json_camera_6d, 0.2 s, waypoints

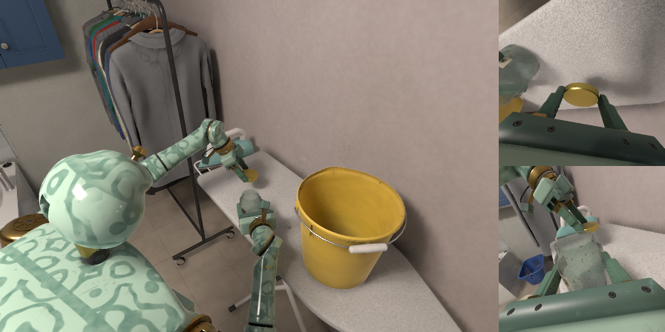R 5 133 1010, -21 -42 88, 98 -15 16, 71. L -17 25 1111, 52 69 51, -1 -59 81, 63. Camera 1576, -3 -81 -59
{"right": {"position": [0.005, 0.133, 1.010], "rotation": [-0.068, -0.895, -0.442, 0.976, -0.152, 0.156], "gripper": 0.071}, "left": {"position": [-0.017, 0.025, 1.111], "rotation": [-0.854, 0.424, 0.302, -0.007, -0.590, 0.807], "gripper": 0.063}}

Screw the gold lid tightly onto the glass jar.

{"right": {"position": [0.005, 0.134, 1.011], "rotation": [-0.069, -0.896, -0.439, 0.976, -0.152, 0.156], "gripper": 0.061}, "left": {"position": [-0.017, 0.000, 1.075], "rotation": [-0.854, 0.441, 0.277, -0.042, -0.588, 0.808], "gripper": 0.053}}
